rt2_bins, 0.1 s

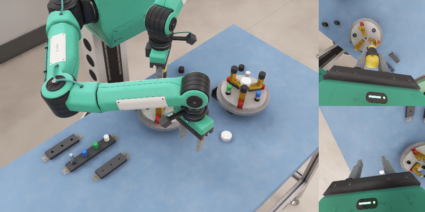R 695 -241 223, 0 0 -100, -100 0 0, 56. L 461 -151 265, 0 1 -100, 61 -79 -1, 32. Base. Camera 1135 -741 1116, -50 43 -75, 66 75 0

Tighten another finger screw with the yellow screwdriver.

0 128 128 128 128 128 128 126 129 127 128 128 128 84 255 128 128 128
